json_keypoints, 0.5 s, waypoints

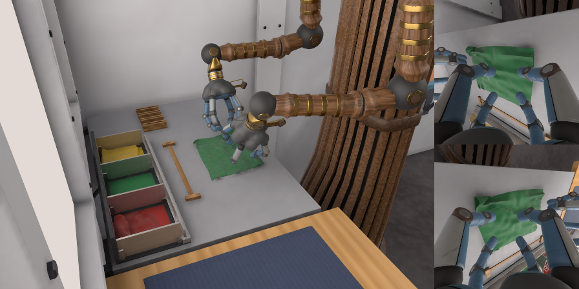R 408 -177 72, 2 53 -84, 72 57 38, 71, tips 0 -45 179, 45 0 179, 0 45 179, -45 0 179. L 414 -1 74, -2 -53 -85, -69 62 -37, 72, tips 0 46 179, 45 0 179, 0 -46 179, -45 0 179. Base. Camera 867 998 794, -29 -79 -54, -94 35 -2
{"right": {"points": [406.2, -240.9, 173.4, 375.5, -202.9, 54.8, 441.4, -150.6, 89.4], "thumb": [0.0, -45.3, 178.6], "index": [45.3, -0.4, 179.2], "middle": [0.2, 45.3, 179.1], "ring": [-45.3, 0.3, 178.8]}, "left": {"points": [416.5, 62.8, 175.0, 382.5, 27.4, 56.3, 445.7, -29.6, 90.7], "thumb": [0.0, 45.9, 179.2], "index": [45.4, 0.3, 178.7], "middle": [0.1, -45.5, 178.8], "ring": [-45.2, 0.0, 179.3]}, "base": [0.0, 0.0, 0.000]}

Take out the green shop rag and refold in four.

{"right": {"points": [412.4, -244.0, 138.9, 380.9, -206.4, 20.2, 446.3, -153.0, 54.9], "thumb": [0.0, -45.4, 178.6], "index": [45.4, -0.4, 179.1], "middle": [0.2, 45.4, 179.0], "ring": [-45.5, 0.3, 178.8]}, "left": {"points": [418.3, 61.0, 138.9, 384.5, 25.3, 20.2, 448.6, -30.9, 54.4], "thumb": [0.0, 45.5, 179.2], "middle": [0.1, -45.4, 178.8], "ring": [-45.3, 0.0, 179.3]}, "base": [0.0, -0.2, 0.000]}
